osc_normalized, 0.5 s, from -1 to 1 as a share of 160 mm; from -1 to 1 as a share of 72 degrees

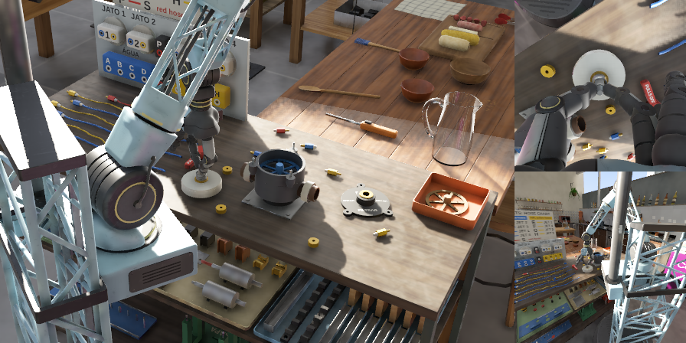R 407 347 908, 0 0 -100, -4 100 0, 6, tips 0 -17 175, 30 108 170, 0 13 178, -30 108 169. Base. Camera -321 -1158 2010, 43 71 -56, 87 -50 4

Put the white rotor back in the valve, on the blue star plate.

[0.170, -0.135, 0.577, 0.003, 0.002, 0.000, 1.00, 0.000, 0.000, 0.000, 0.000, -0.002, 0.001, 0.000, 0.000, 0.000, 0.000, -0.059, 0.027, 0.000, 0.000, 0.000]
